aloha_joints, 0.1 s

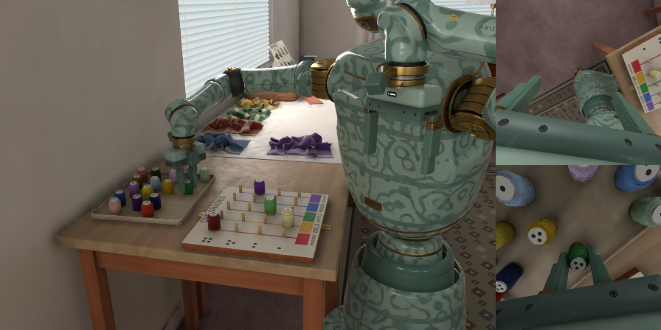R joints 98 63 -92 99 -125 98 -97, 529 -362 31, 0 0 -100, -97 -24 0, 30. L joints 149 62 -104 123 164 -125 105, 406 271 276, 0 0 -100, 0 -100 0, 110. Torso joints 187. Base. Camera 968 746 524, -47 -81 -35, -86 51 -3
[2.596, 1.084, -1.808, 2.145, 2.857, -2.176, 1.830, 1.00, 1.710, 1.104, -1.609, 1.731, -2.177, 1.708, -1.702, 0.27, 0.187, 0.000, 0.000, 0.000]

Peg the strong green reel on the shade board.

[2.597, 1.085, -1.808, 2.145, 2.857, -2.176, 1.830, 1.00, 1.743, 1.110, -1.606, 1.754, -2.177, 1.749, -1.705, 0.22, 0.187, 0.000, 0.000, 0.000]
